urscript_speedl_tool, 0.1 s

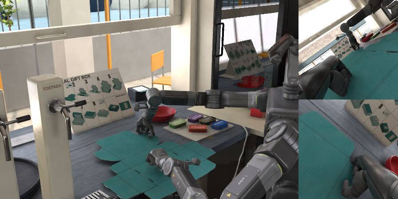R -25 715 1584, 21 95 -22, -66 31 69, 24, tips 17 20 107, 16 74 107, 6 43 74, -10 40 66, -21 39 59. L 19 709 1290, -24 80 56, 31 61 -73, 0, tips 21 -44 80, 17 -48 125, 6 -43 75, -10 -40 66, -22 -39 60. Base. Camera 729, -1 31 95, 100 2 0

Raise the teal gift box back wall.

speedl(in_tool([0.000, -0.005, -0.001, 0.00, 0.00, 0.00]), a=5) # right
rq_move(191) # right
set_thumb([0.000, 0.000, 0.000]) # right
set_index([0.000, 0.000, 0.000]) # right
set_middle([0.000, 0.000, 0.000]) # right
set_ring([0.000, 0.000, 0.000]) # right
set_little([0.000, 0.000, 0.000]) # right
speedl(in_tool([0.004, 0.029, 0.034, 0.00, 0.00, 0.00]), a=5) # left
rq_move(255) # left
set_thumb([0.000, 0.000, 0.000]) # left
set_index([0.000, 0.000, 0.000]) # left
set_middle([0.000, 0.000, 0.000]) # left
set_ring([0.000, 0.000, 0.000]) # left
set_little([0.000, 0.000, 0.000]) # left
set_base([0.000, 0.000, 0.00])
